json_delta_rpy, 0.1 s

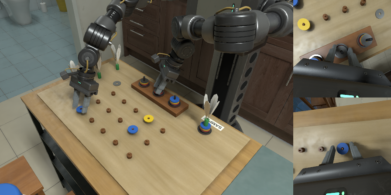R 772 -90 36, 41 11 -91, 25 -97 0, 46. L 468 26 62, 37 -21 -91, -50 -87 0, 36. Base. Camera 969 605 648, -47 -61 -64, -80 61 0

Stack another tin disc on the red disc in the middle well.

{"right": {"grip": 0.31}, "left": {"grip": 0.44}}
